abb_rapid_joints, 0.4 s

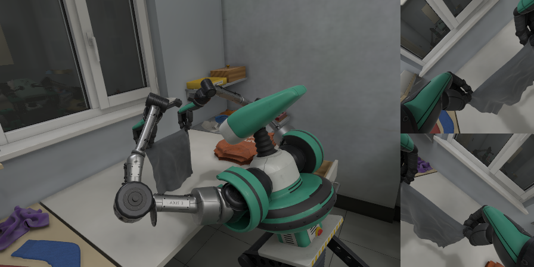R joints 135 22 -68 95 81 -94 60, 526 37 1080, 5 9 -99, 97 25 8, 0, tips 15 48 121, 22 56 126, 4 51 124, -12 48 122, -28 50 109. L joints 143 65 -73 112 90 -100 46, 497 247 1084, 8 1 -100, -100 0 -8, 0, tips 16 -50 122, 24 -57 126, 4 -47 123, -13 -48 122, -28 -50 110. Torso joints 88. Base. Camera -306 691 1442, 70 -62 -35, -69 -72 -9
T_ROB_R: MoveAbsJ [135.3,21.9,-68.4,94.6,81.3,-94.3,60.4], vmax, fine, tool0;
T_ROB_R: g_MoveTo 0.0;
T_ROB_R: Set_thumb [15.4,47.9,121.5];
T_ROB_R: Set_index [21.5,55.9,126.0];
T_ROB_R: Set_middle [3.9,51.3,124.2];
T_ROB_R: Set_ring [-12.2,48.1,121.5];
T_ROB_R: Set_little [-27.9,50.1,109.4];
T_ROB_L: MoveAbsJ [143.2,65.0,-72.6,112.1,89.6,-100.1,46.2], vmax, fine, tool0;
T_ROB_L: g_MoveTo 0.0;
T_ROB_L: Set_thumb [16.2,-50.0,121.8];
T_ROB_L: Set_index [24.3,-57.1,126.0];
T_ROB_L: Set_middle [4.1,-47.4,122.6];
T_ROB_L: Set_ring [-12.5,-47.7,121.6];
T_ROB_L: Set_little [-27.9,-50.1,109.6];
Set_torso [87.6];
Set_base [0.0,0.0,0.0];

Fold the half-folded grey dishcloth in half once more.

T_ROB_R: MoveAbsJ [135.3,22.0,-71.7,97.1,81.0,-93.4,59.8], vmax, fine, tool0;
T_ROB_R: Set_thumb [18.5,67.1,111.4];
T_ROB_R: Set_index [19.7,38.4,118.6];
T_ROB_R: Set_middle [4.5,46.0,121.7];
T_ROB_R: Set_little [-28.0,50.0,109.4];
T_ROB_L: MoveAbsJ [141.6,66.6,-73.3,114.7,89.3,-98.9,47.2], vmax, fine, tool0;
T_ROB_L: Set_thumb [18.6,-70.4,110.4];
T_ROB_L: Set_index [20.2,-39.3,118.2];
T_ROB_L: Set_middle [4.4,-45.0,121.4];
T_ROB_L: Set_ring [-12.5,-47.6,121.7];
Set_torso [86.5];
Set_base [-0.1,0.0,0.0];
